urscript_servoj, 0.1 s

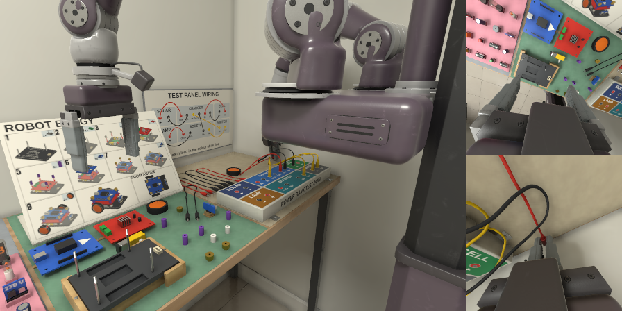R joints 14 58 40 58 -55 24 -43, 503 -375 42, 9 -37 -93, 98 -15 15, 11. L joints 41 9 41 102 0 27 -24, 310 403 232, 0 0 -100, 30 -95 0, 94. Torso joints 828. Base. Camera -157 550 358, 68 -68 -27, -70 -71 1
servoj([0.2520, 1.0095, 0.6903, 1.0061, -0.9643, 0.4105, -0.7506]) # right
rq_move(225) # right
servoj([0.7102, 0.1566, 0.7234, 1.7878, 0.0071, 0.4664, -0.4115]) # left
rq_move(0) # left
set_torso([0.828])
set_base([0.000, 0.000, 0.0000])

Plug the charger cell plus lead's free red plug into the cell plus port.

servoj([0.3207, 0.9191, 0.7005, 1.1123, -0.7492, 0.2749, -0.6631]) # right
rq_move(231) # right
servoj([0.7095, 0.1541, 0.7243, 1.7905, 0.0066, 0.4645, -0.4101]) # left
set_base([0.000, 0.000, -0.0013])
